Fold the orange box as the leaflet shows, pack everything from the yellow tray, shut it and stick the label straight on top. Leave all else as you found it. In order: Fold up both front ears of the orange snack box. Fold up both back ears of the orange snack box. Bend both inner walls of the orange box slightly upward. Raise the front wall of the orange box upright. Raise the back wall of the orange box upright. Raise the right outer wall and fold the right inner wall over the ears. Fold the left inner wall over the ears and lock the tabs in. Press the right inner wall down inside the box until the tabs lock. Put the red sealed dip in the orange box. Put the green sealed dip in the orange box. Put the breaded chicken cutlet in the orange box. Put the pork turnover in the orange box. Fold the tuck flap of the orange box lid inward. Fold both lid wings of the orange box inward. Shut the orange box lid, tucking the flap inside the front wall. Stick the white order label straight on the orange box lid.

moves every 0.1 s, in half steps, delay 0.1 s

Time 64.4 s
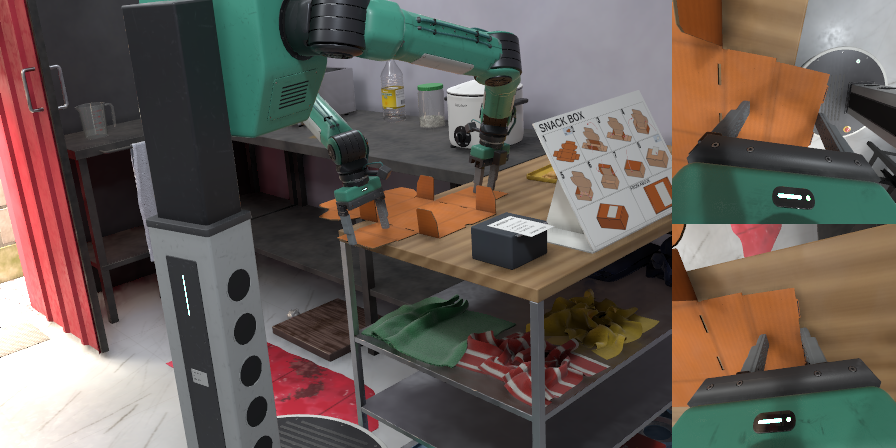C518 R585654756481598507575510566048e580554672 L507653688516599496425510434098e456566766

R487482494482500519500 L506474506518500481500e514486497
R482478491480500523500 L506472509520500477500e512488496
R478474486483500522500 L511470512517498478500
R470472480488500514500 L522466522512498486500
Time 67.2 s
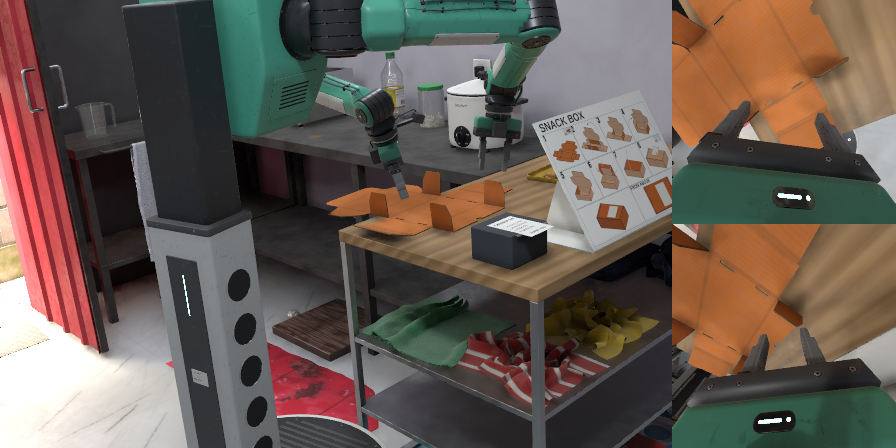C518 R587632726484598490599516494046e595533649 L529632708524595521508519402096e457565766

R511502459498530496500 L513514513492466490500
R511502459499530497500 L514514512492466490500
R511500459499528497500 L514514512491464492500
R511502459498528496500e506492470 L512516511491464492500e492522490
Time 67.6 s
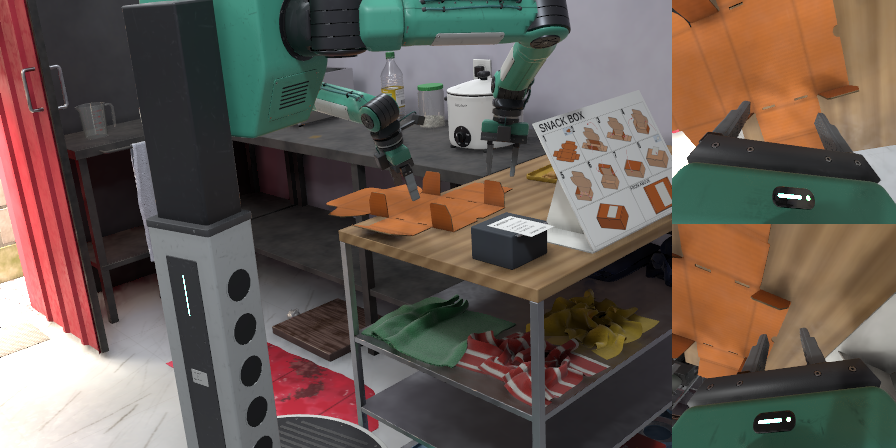C518 R590633717484598492595513472046e597533640 L532635711525594521535512407096e455571765

R510504461498530496500 L509516511494466491500
R506508466499530494500 L508516510494466491500
R503512471498530496500 L507520507491468492500
R500518476498532496500 L507526507494480494500
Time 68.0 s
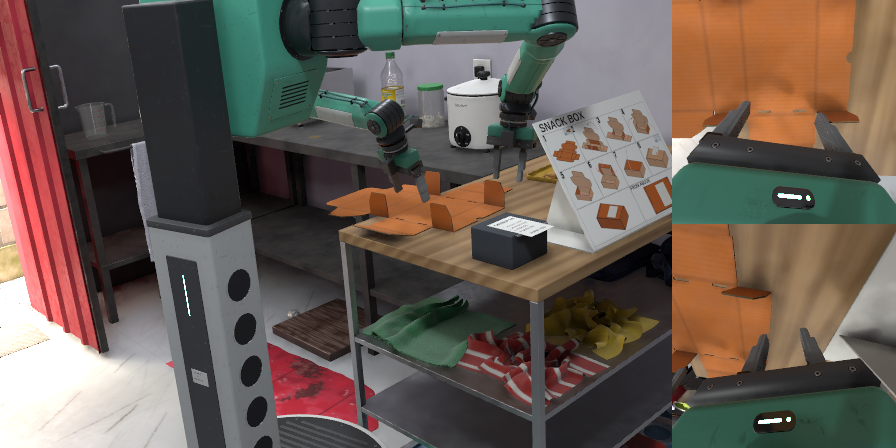C518 R592635709486599495587510451046e599531632 L535639713525594523559504419096e453576762

R498522482498534496500 L507534507
R493526488498534496500 L504538505
R491528492499532494500e499508509 L501536503
R492518494499520497500 L498522499
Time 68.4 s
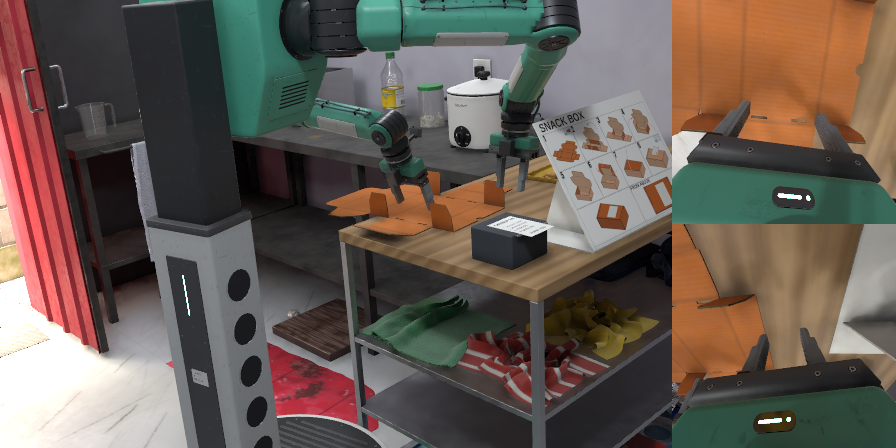C518 R593640705488599496572506431046e599533629 L537646715525594523566500425096e451581760

R496502499
hold
hold
L497498501
hold
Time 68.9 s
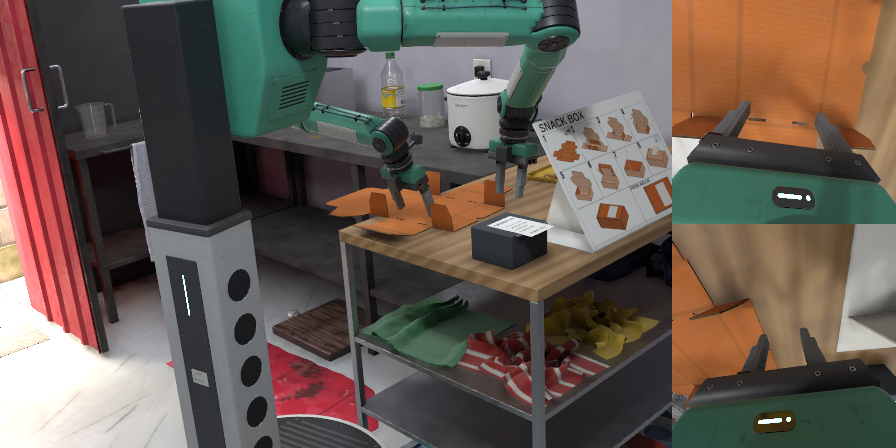C518 R592642704488599497566505425046e599533630 L537650715525594523566500424096e451582759

hold
R497496501
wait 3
R493490514503484499500 L513504516500496500500e508494498
R487484530506470502500 L528510531500492500500e513492494
R484480538506464502500 L533512534500492500500e513496492
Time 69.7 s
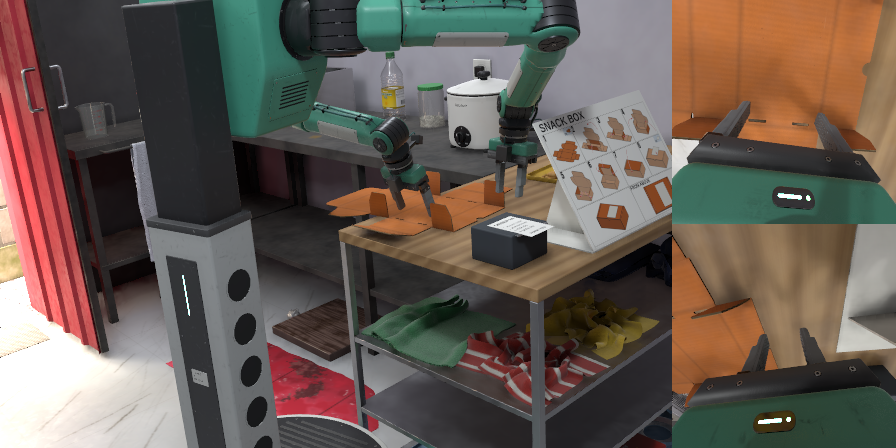C518 R592642705489599497569506428046e599533630 L538650716525594523566500425096e451582759

R485480536507462500500 L528512531500494500500e511498491
R485480533507462500500 L518512519499496497500e507500493
R485480533509464501500 L507510507
R484482535508464503500 L500512500
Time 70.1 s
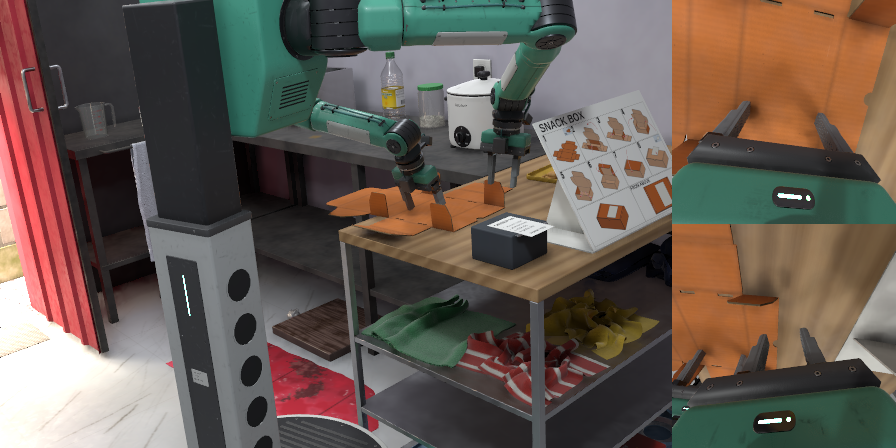C518 R589638713488599499586510450046e598533635 L544653723524594524570500429096e454581757

R485484536506464502500 L498512499500500500500
R485490536506464502500 L491512496
R487494537509464501500 L482510491
R485496536507464500500 L470510480
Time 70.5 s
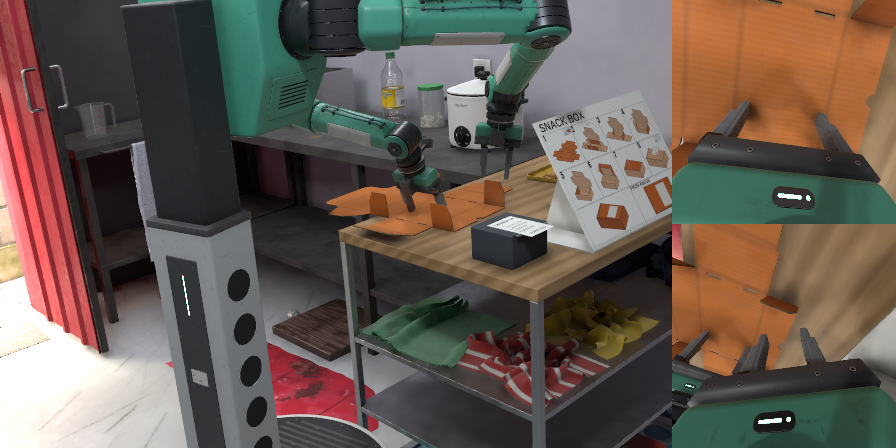C518 R586635721486599501596514476046e597533640 L544654723524594525570501428096e454582756

R483496539507462500500e492506538 L460512473497502501500
R482500541507462500500 L450512467
R482504541507464500500 L444512465497502501500
R485508540507464500500 L442512464e477516506
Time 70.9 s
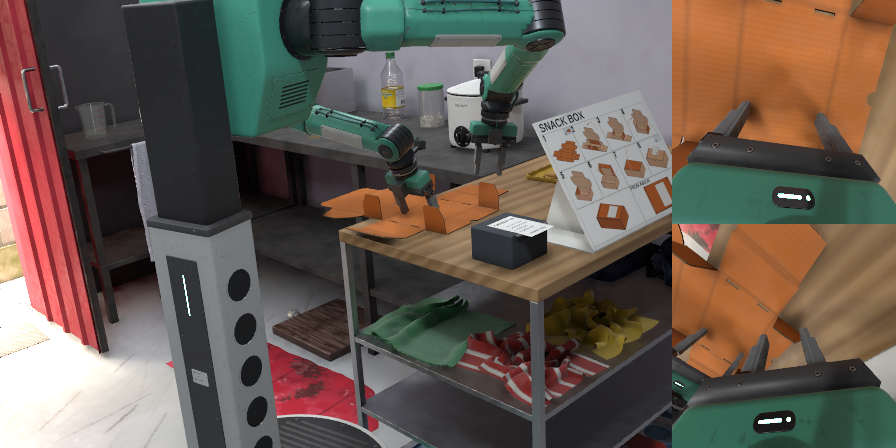C518 R583635730484599503599515505046e596535647 L538654718525594525569501427096e451584757

R485510540509464501500 L444512462496502502500e479514505
R482510541509464501500 L447512464e479514503
R482510541507464500500 L451512469
R482510541507464500500 L459512475
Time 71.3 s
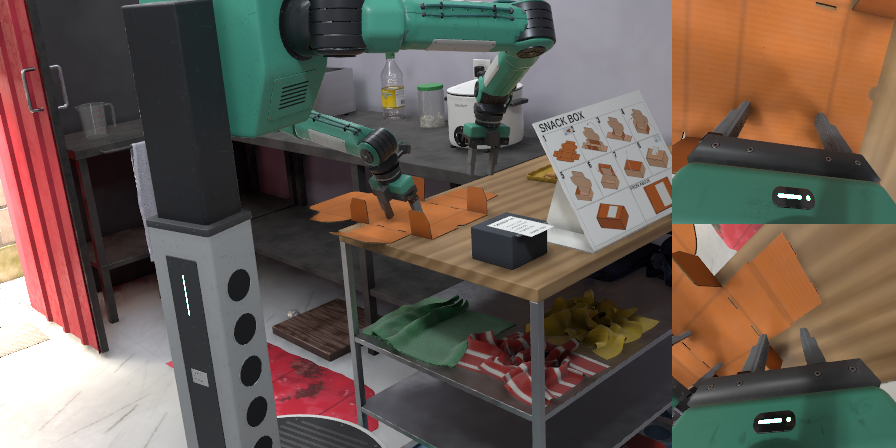C518 R580638739482598504593515533046e593539654 L529654711526593525567501426096e447586759

R483510539507464500500 L468512479497500501500
R485514536507464500500 L480512487
R486522532507466500500e479522539 L487514494496500502500
R483538525508478498500 L491516496
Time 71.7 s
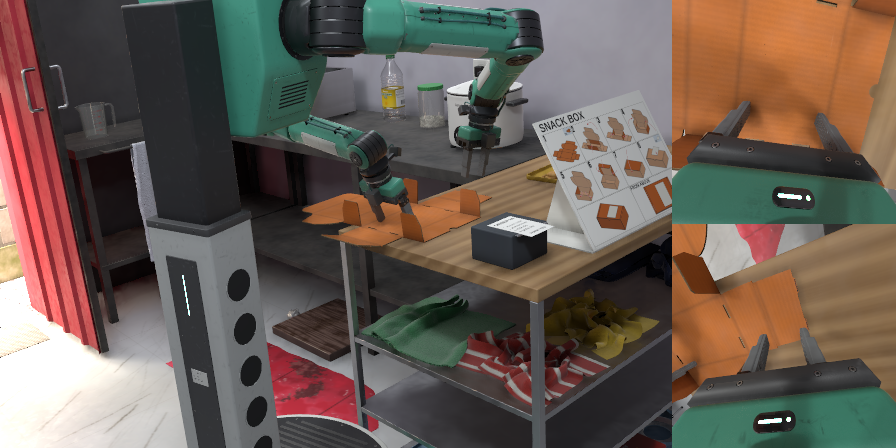C518 R576641747480598504580514558046e589544662 L524654707526593525567501426096e445587758

R482556519507490497500 L491520496
R485554512 L491524496
R489538505501500498500 L491526496
R496528499 L491528496
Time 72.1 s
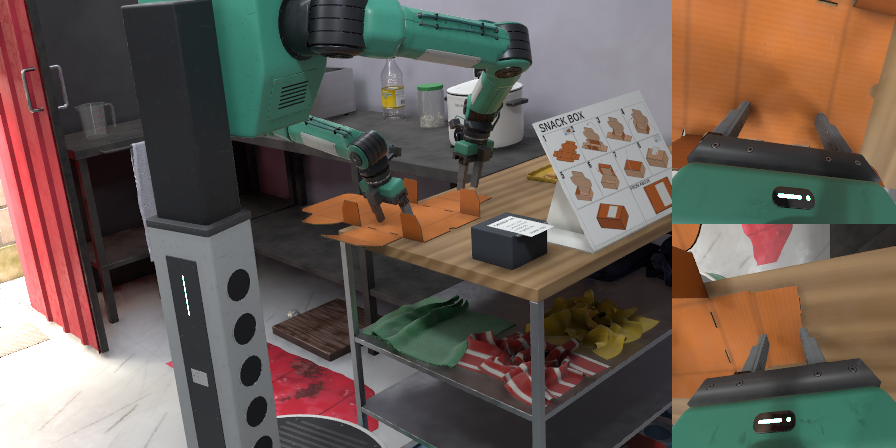C518 R573651752480598506573511567046e584551667 L524654707526593524567501426096e445588758

R497524498501500498500
R498512499
hold
hold
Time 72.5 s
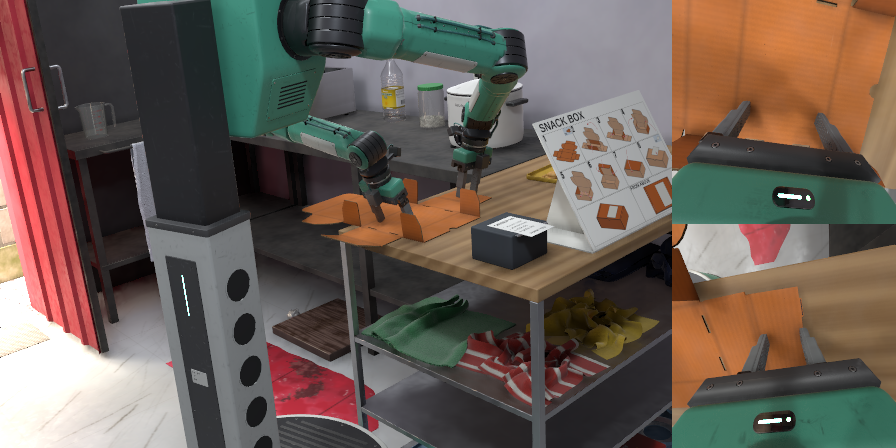C518 R573655752482598507574509567046e583553668 L524654707526593525567501426096e445588758

R497500501488498492500 L492528497490500508500
R497488505480496484500e478478550 L496530499487500513500
R504486512485496490500 L497530501486498514500
R511490512 L499530502487498513500
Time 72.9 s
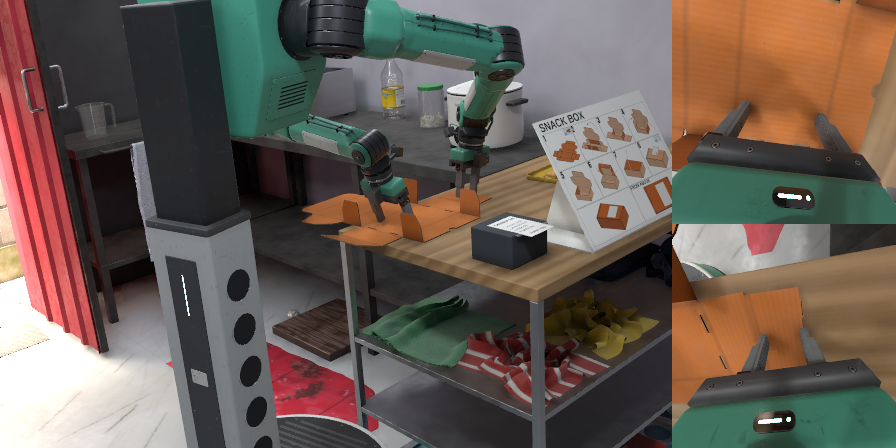C518 R572654752488599500573509567046e581551673 L524654707522595521567501426096e445587759

R511504505 L501530503488498511500
R506514502 L501530503489498509500e499502497
R498516499 L502528504
R493508496 L502528504497498501500
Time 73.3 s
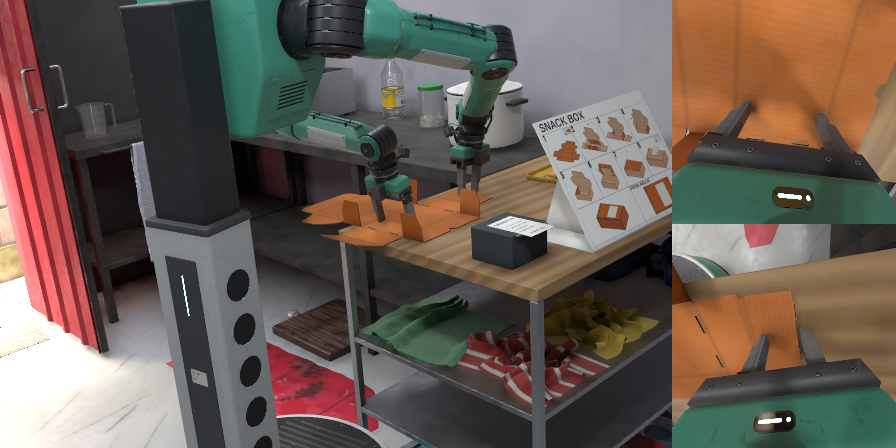C518 R574655754489599497573510568046e579552676 L524655707513598513567501426096e446586759

R491502492
R488502489
R489502491
R489500491
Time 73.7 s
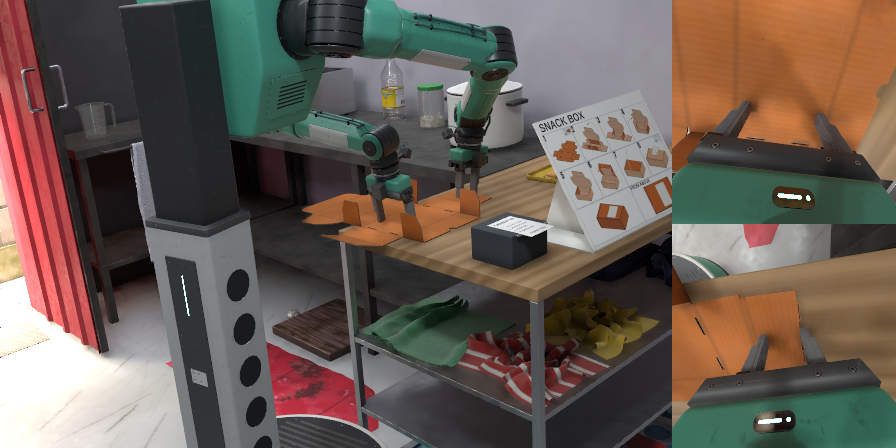C518 R573656753490599498573509568048e579552675 L524655707512599512567501426096e447586759

R489498491
R491496492496500502500
R491492492494500506500
R491490492492500509500
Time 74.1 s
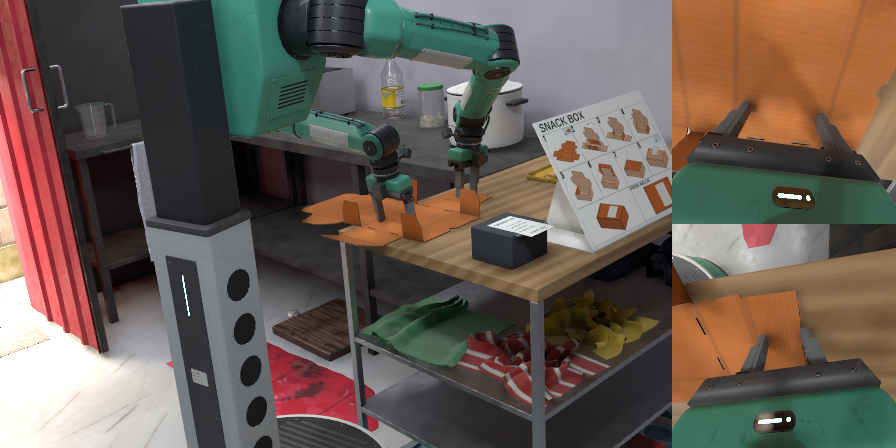C518 R573655753490600498573508568048e580551675 L524655707511599511567501426096e447586759

R491488492489500512500
R491488492488500514500
R491488489483500518500
R489486488481500521500
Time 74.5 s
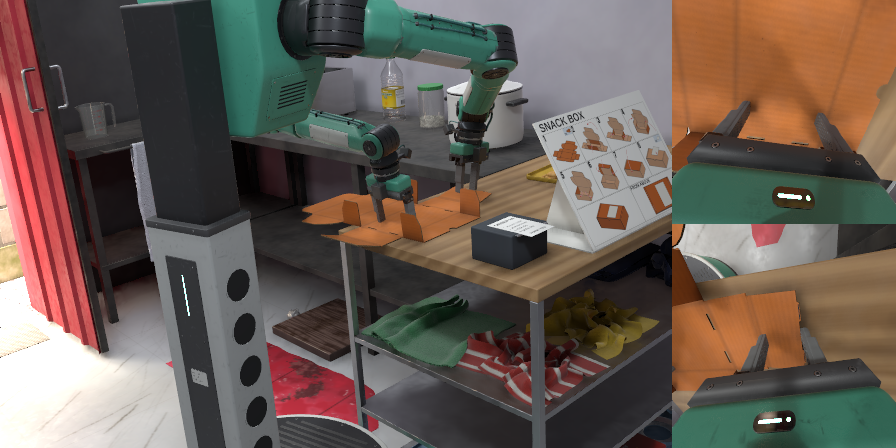C518 R573652753485599493573516567048e579551676 L524655707511599511567501426096e447586759

R481480482483500518500
R473474475487500513500e502490504
R463474466e515480488
R456478458
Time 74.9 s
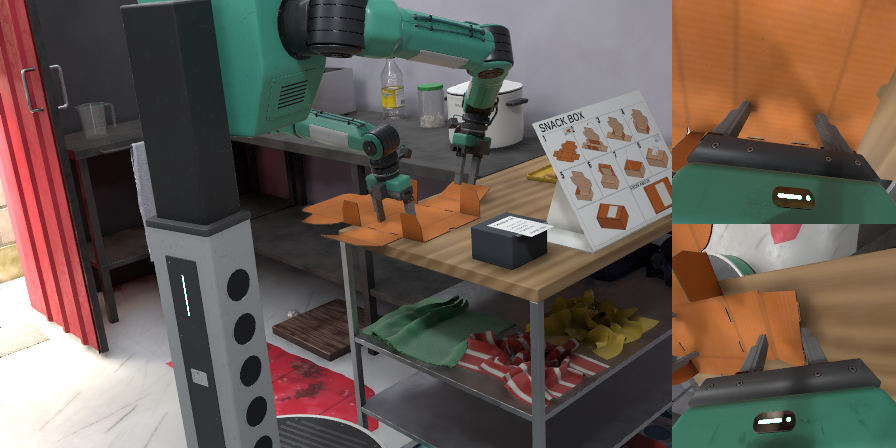C518 R571646752476596484570529565049e578550678 L524655707511599511567501426096e447586759

R457492459
R470506470
R492508490
R507498504
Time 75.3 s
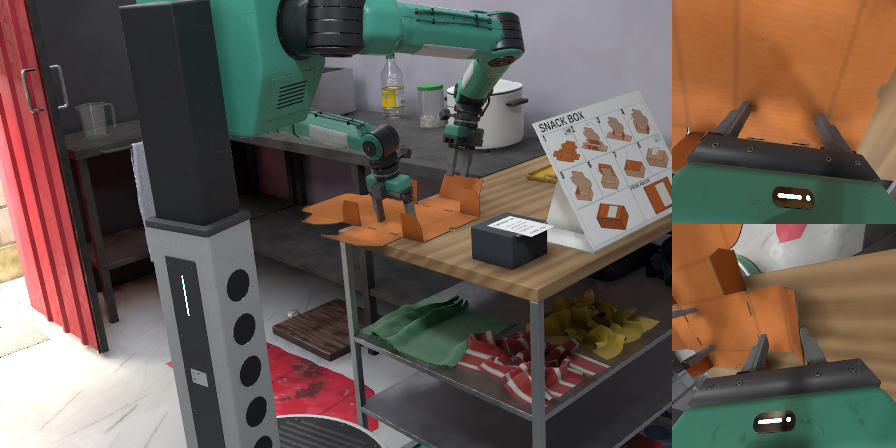C518 R566640747476596484571528565047e583545673 L524655707512599512567501426096e447586759

R508464503501500503500
R502432494504502498500e522456478
R503442478503514492500e526452472
R505476467497528491500
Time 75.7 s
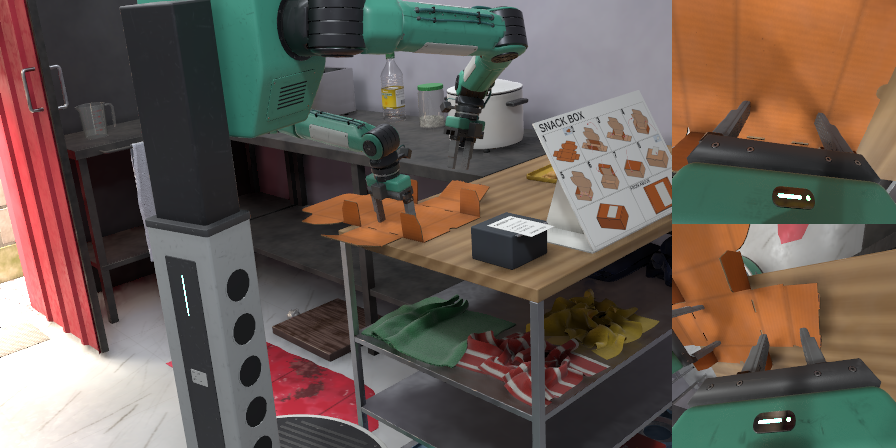C518 R567632747476596484571528565046e585541671 L524655707511599512567501426096e447586759

R512498465494534491500
R515504464494536491500
R515506460494536491500
R513506458494536491500
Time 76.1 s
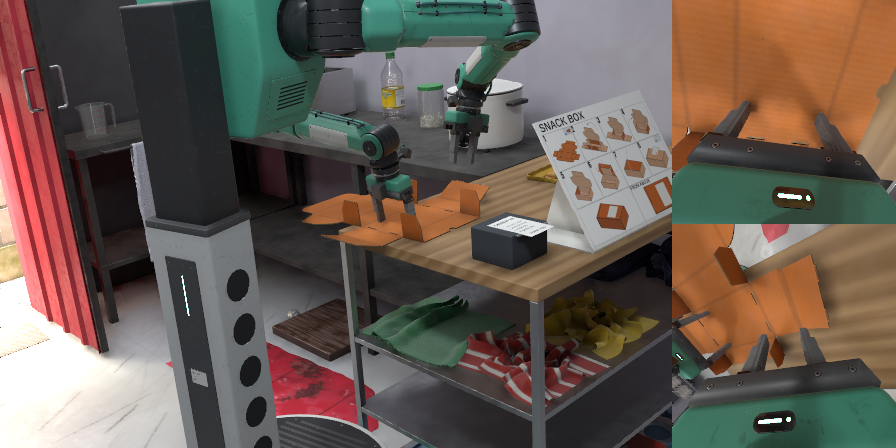C518 R569630740480597487586524545046e589536664 L524655707512599512567501426096e447586759

R515506457494536491500e513486470
R516506455494536491500
R517508453496538492500
R515508452498538496500
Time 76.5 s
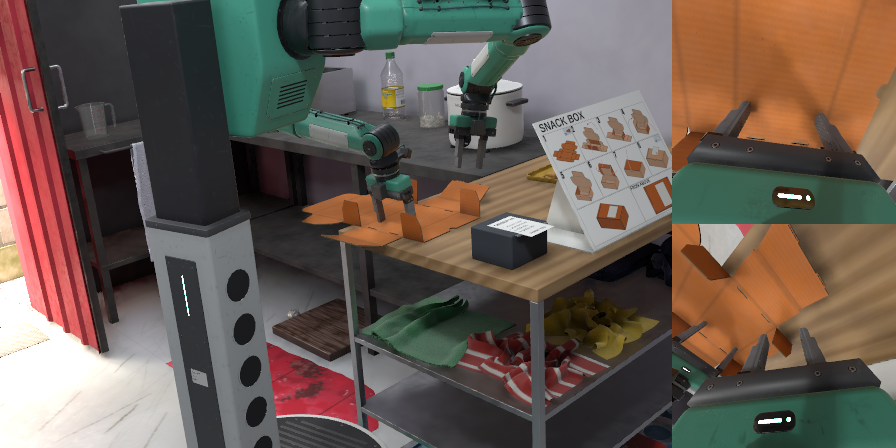C518 R572631730484598487596519519046e593533656 L524655707512599512567501426096e447586759

R518506452498536496500
R519504450498536496500
R519504450498538496500e511490455
R517504449498538496500
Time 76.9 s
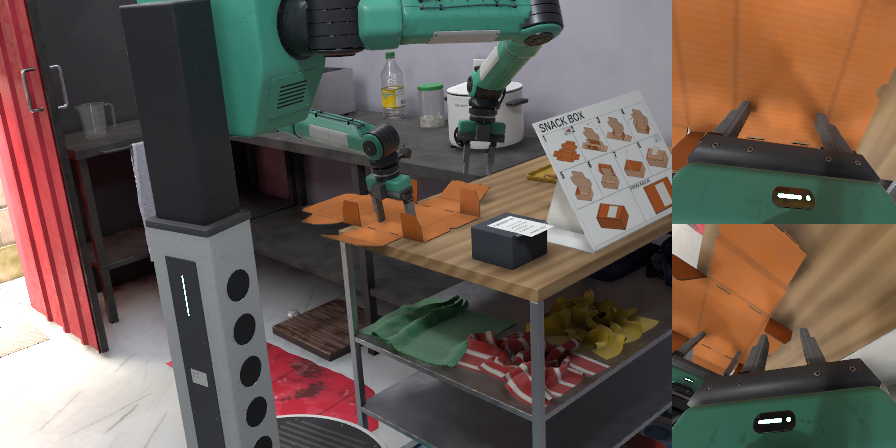C518 R576632720484598490598515491046e596532645 L524655707512599512567501426096e447586759

R516506451498538496500
R518506452498538496500
R517510453498536496500
R511516459499536494500
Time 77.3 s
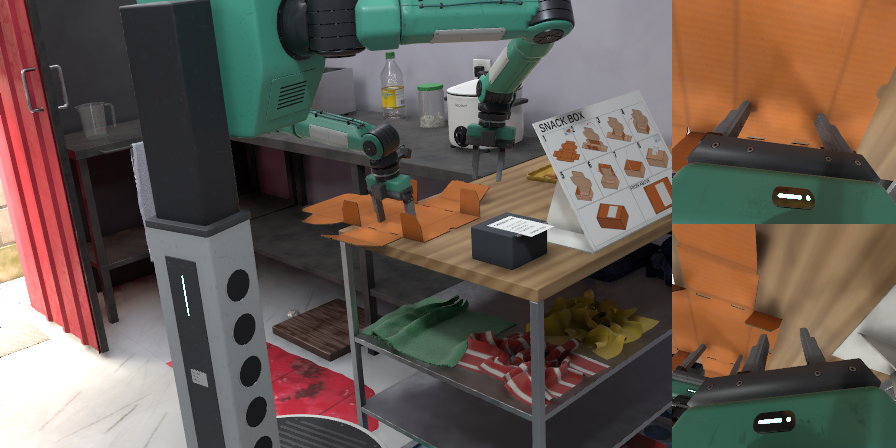C518 R580633709485599493592511463046e598530634 L524655707512599512567501426096e447586759

R506522470497538493500e502498479
R502526479498538496500
R496530488498536496500
R494532491498532496500
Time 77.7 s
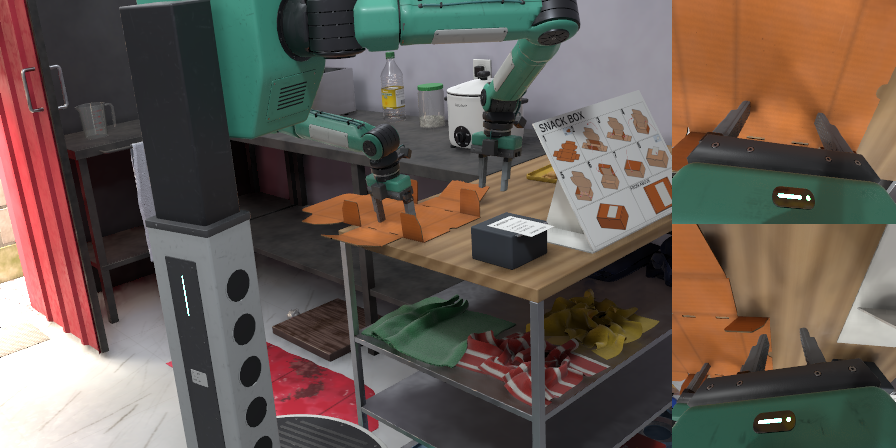C518 R582638702488599496578507438046e599531628 L524655707512599512567501426096e447586759

R494520494499520497500
R498506499
hold
hold
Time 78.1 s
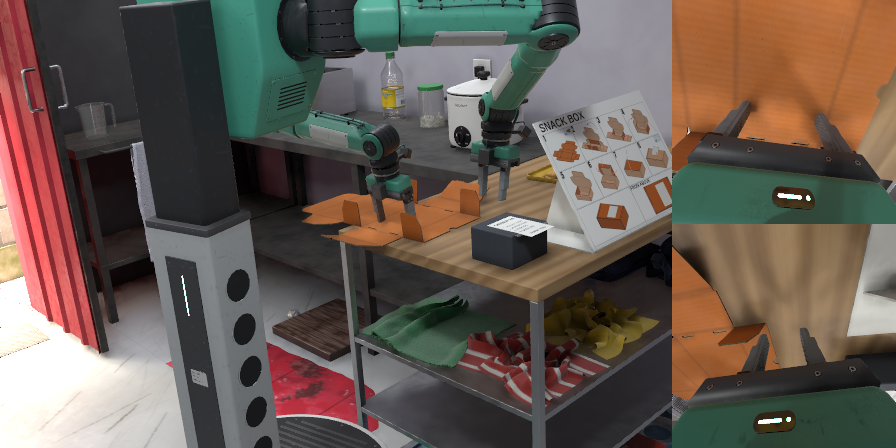C518 R581642701489599497568505427046e599533628 L524655707512599512567501426096e447586759

hold
hold
R503502502
hold
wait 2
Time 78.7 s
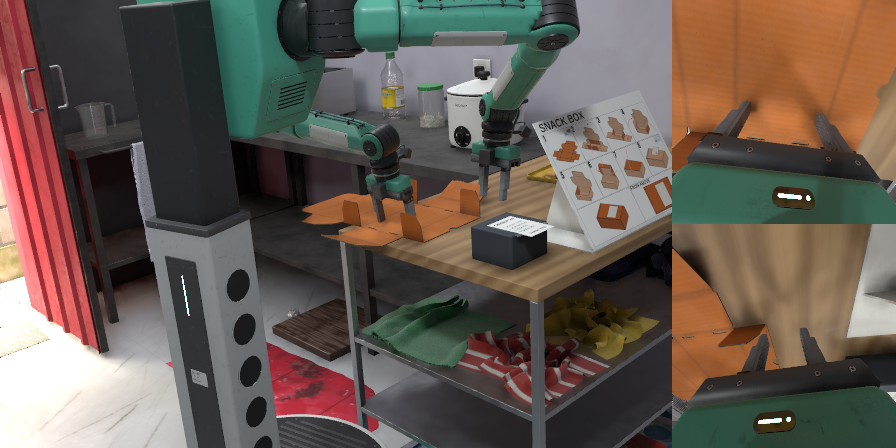C518 R581642701489599497568505427046e599533628 L524655707512599512567501426096e447586759

R502514501 L501528503
R503526502 L501530503
R500528507
R495520511
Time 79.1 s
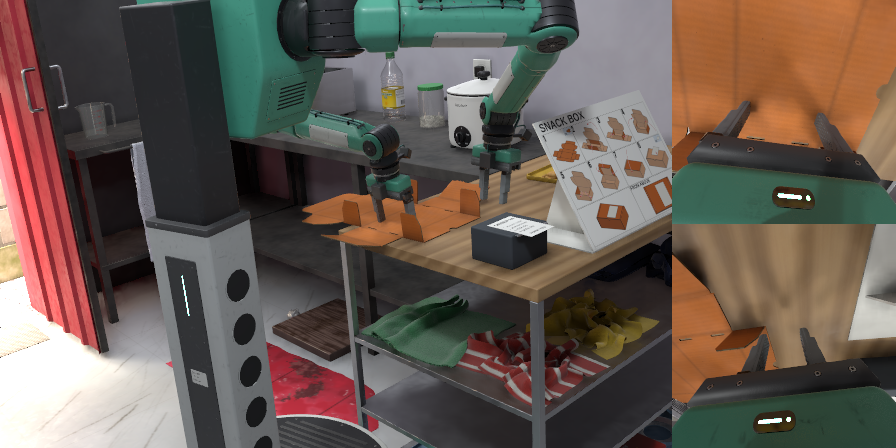C518 R582645701489599497568505427046e599535629 L524655707512599512567501426096e447586759

R488512514502500501500
R483500518502502504500
R479488524511502509500e500498500
R472480532519502518500
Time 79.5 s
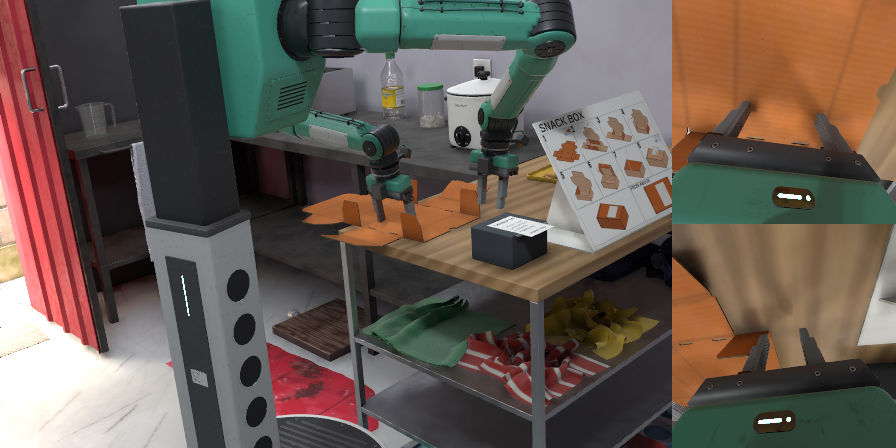C518 R580648703488599497567506426045e598537632 L524655707512599512567501426096e447586759

R464480536525502524500
R458482541527502525500 L500530500499500497500
R454490546526502522500
R454498546521504519500
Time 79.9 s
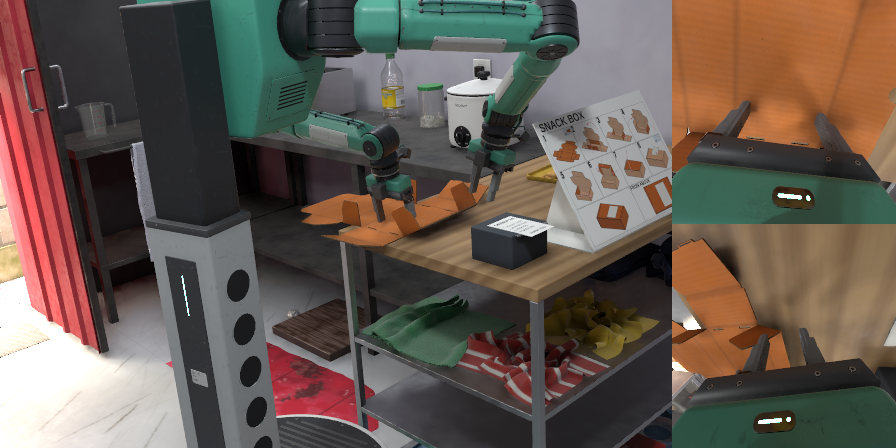C518 R574642710473595514563528428045e598538626 L524655708512599512568501427096e446586759

R454502544521504519500
R456498540523502520500e495528497
R459494525521502519500e496522492
R458492508514502514500
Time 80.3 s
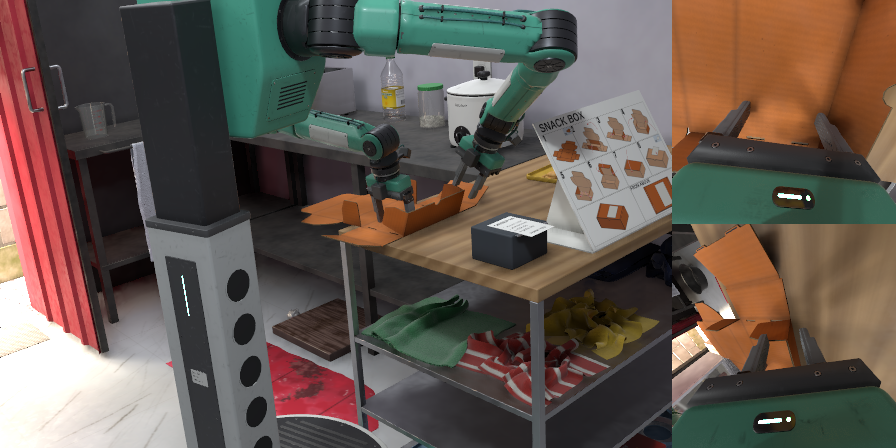C518 R565641719460587530556549433046e597543625 L524655708512599512568501427096e447586759

R461498486501500506500
R462504477488496499500
R470508477476494500500
R477512480466492501500
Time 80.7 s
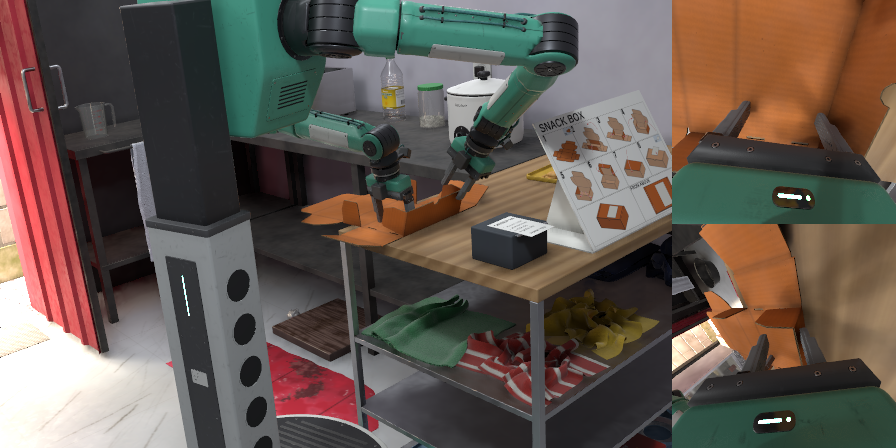C518 R558641717456584531553553434047e597544624 L524655708512599512568501427096e446586759

R481512482462490499500
R481512482461488500500
R482512481463490502500
R482512481463490502500e490500565
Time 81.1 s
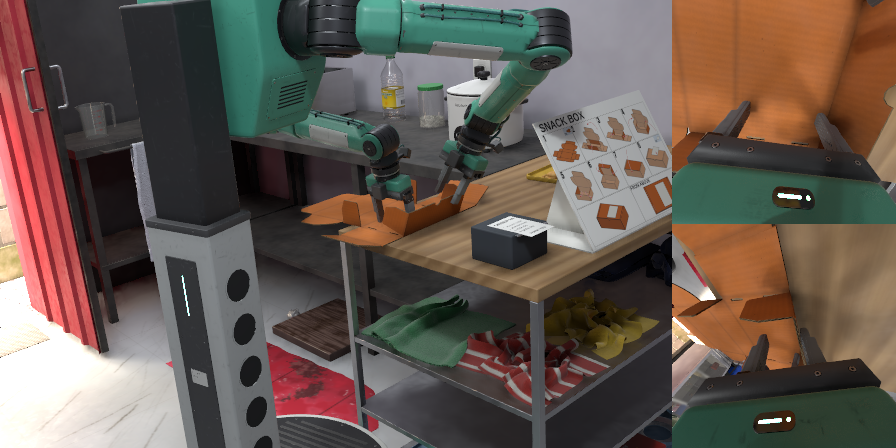C518 R554644713455589505559534427046e597543635 L524655708512599512568501427096e447586759

R483510482461490500500e486500570
R485510483462490499500e483504573
R485510483462490499500
R487508484464490500500
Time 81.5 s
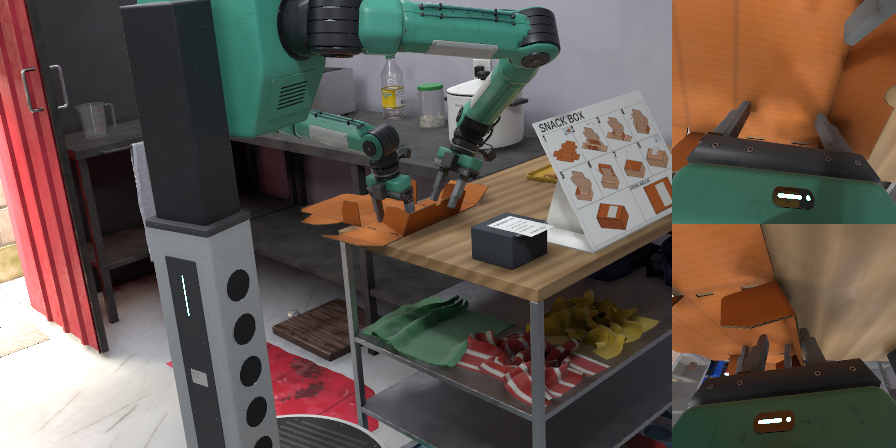C518 R551646709456587477565513425047e594543649 L524655708512599512568501427096e447586759

R489504491477494499500
hold
hold
hold
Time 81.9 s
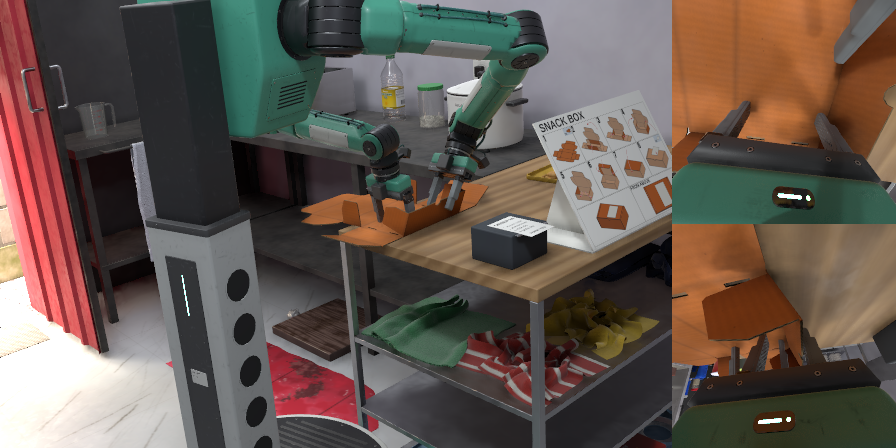C518 R549647707458582461568500427047e591545657 L524655708512599512568501427096e447586759

R499500502500500500460 L500528500499500497488
R498500506500498500460
R498500506500498500460 L499526502
L495522504
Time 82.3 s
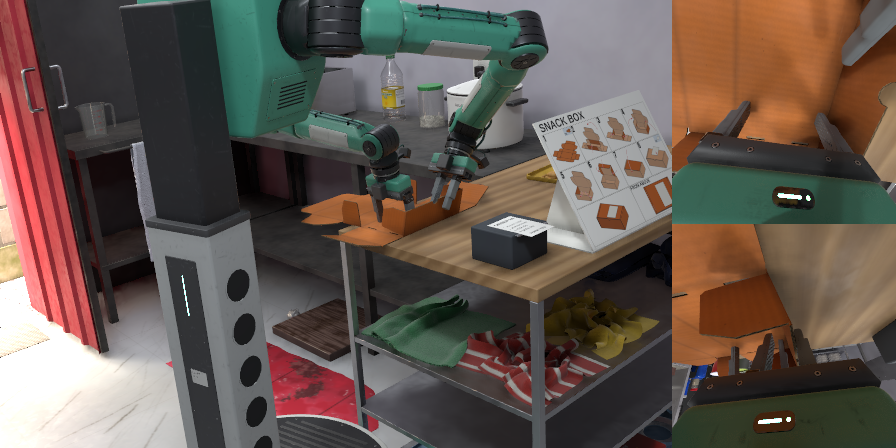C518 R549647707459582460569500427019e591545657 L524655708512599512568501427096e447586759

L477512516497500501500
L454500529496500502500
L428484546495498504500
L419466552493498503500e428476560
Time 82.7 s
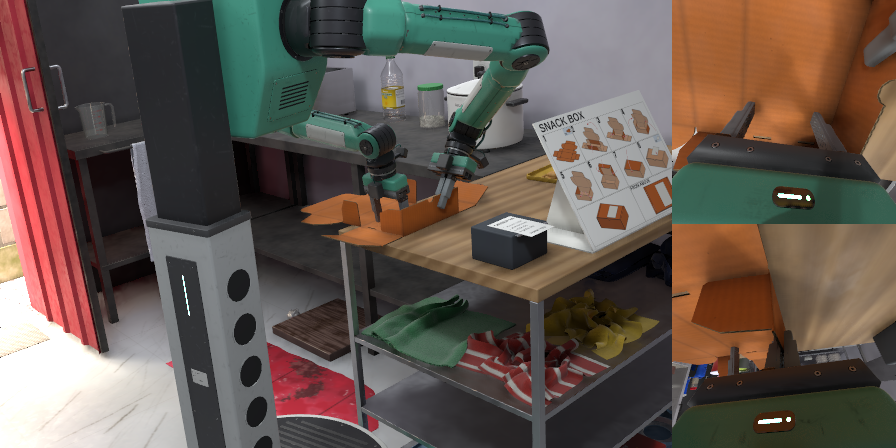C518 R549647707458582461569501428003e591545658 L520655710511599511568501427084e442586762

L424460545495498504500e435470558
L433466535
L444478508498500503500
L456490487
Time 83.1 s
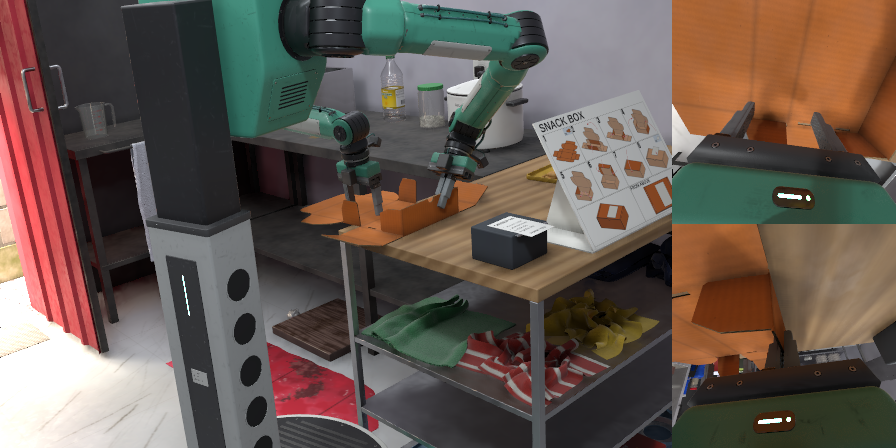C518 R549647708458582461569500428003e591545657 L504648720508599508569500427084e428582773

L470498477
L480502479
L495502482
L508502484
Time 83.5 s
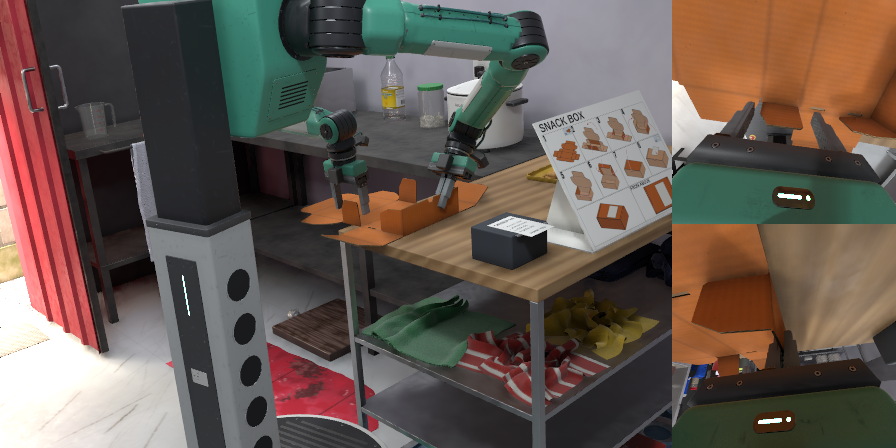C518 R549647707458582461569500428003e591545657 L497646717508599507569500427084e424583774

L519498479
L524494471498500499500
L527484467496500492500e527500489
L528476466494502487500
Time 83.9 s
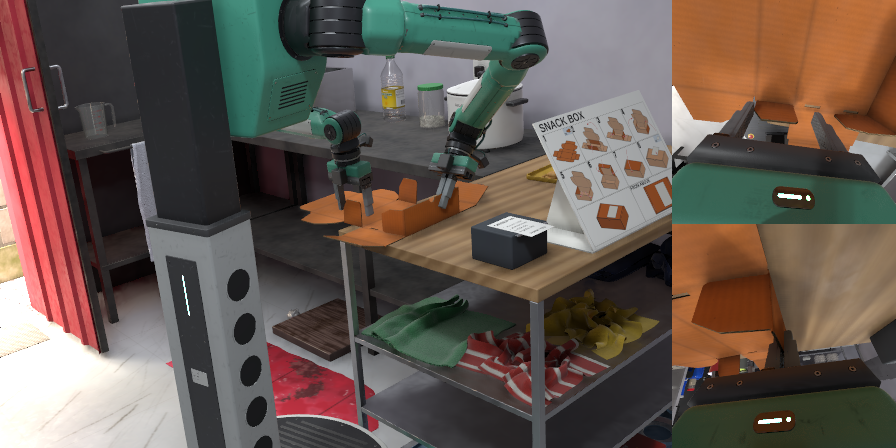C518 R550647707460582459570499429003e590545658 L500646713507599508569501428086e428584771

L528474466496502485500
L529474464497502483500
L531478461499504480500
L532486459499504480500
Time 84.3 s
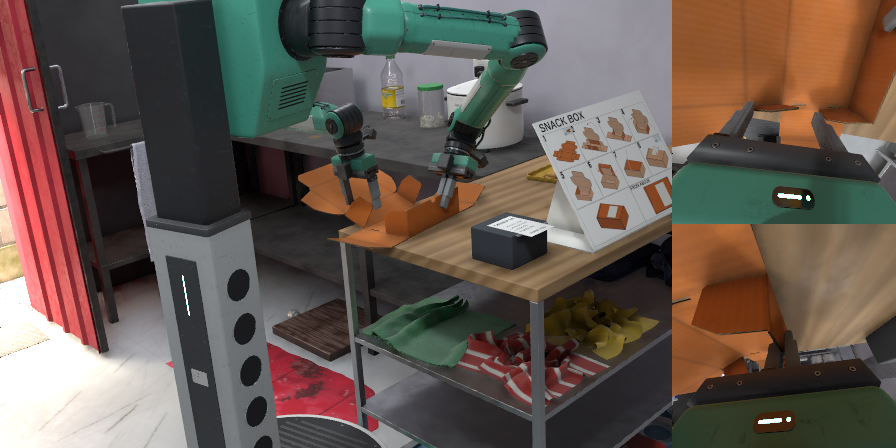C518 R550647707461582458572498430003e590544659 L505640707515599507568495427086e433584769

L531498461501502484500
L530510462502500489500
L527518467505498496500e532510471
L520524477506496502500e532508471
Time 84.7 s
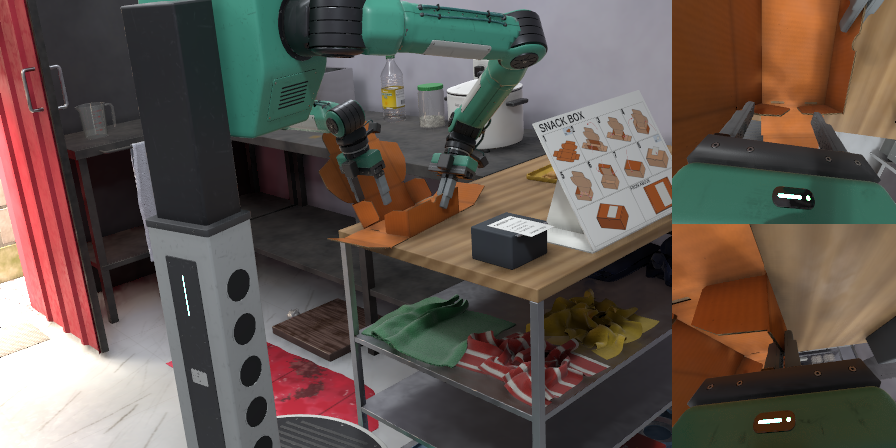C518 R550647707461582458571498430003e590544659 L513637699523596512567493426084e442585763

L513526487504496505500e523508477
L503526495504496505500
hold
L497518501
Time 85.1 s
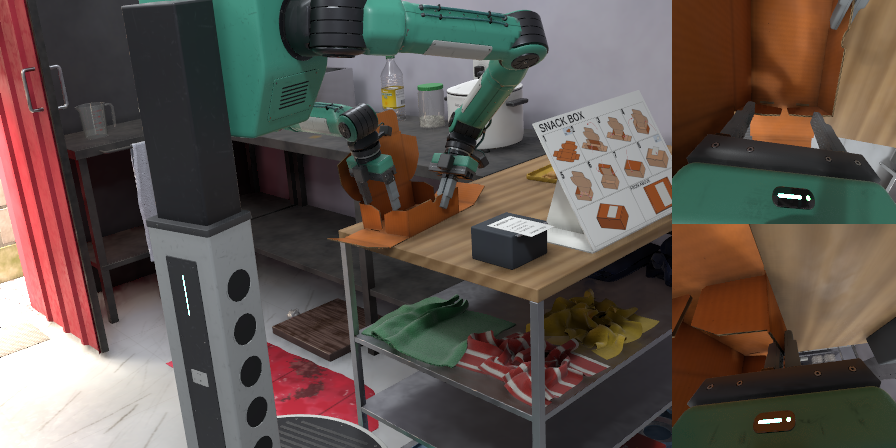C518 R550647707460582459571499430003e590545659 L516639696518596519568501427084e448585759

hold
L496516502497498498500
hold
hold
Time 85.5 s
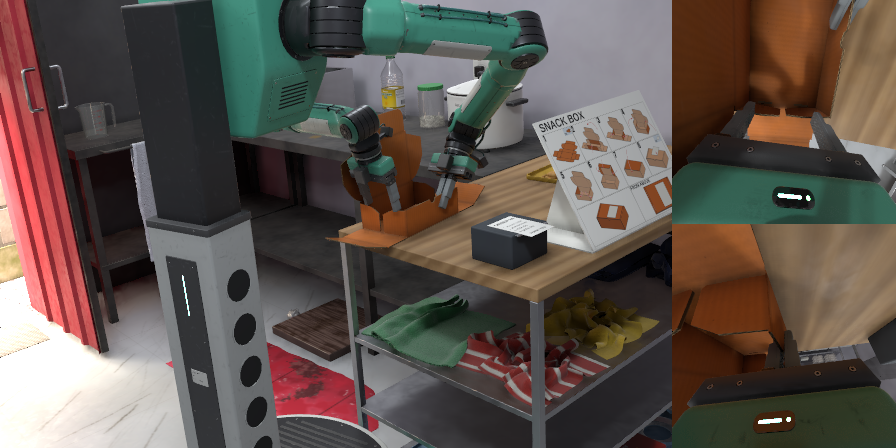C518 R550647707460582459571499430003e590545658 L516639696518596520568502427084e449585758

R495500504502506501540 L494516501494494498484
R496496507502504501540 L494516498495490497500
R509474516507496497537 L493516496497490498500
R525452524515486496500 L494516494497490498500
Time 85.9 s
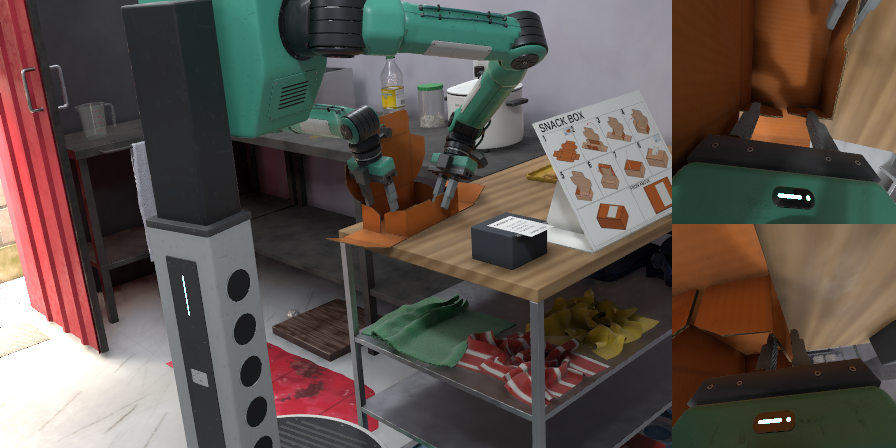C518 R549647707459582459571500429031e590545658 L515639696518596520571502430068e448586758

R532442531518478495500
R530448537519472496500
R525464541518470502500e497478515
R519482539516468506500
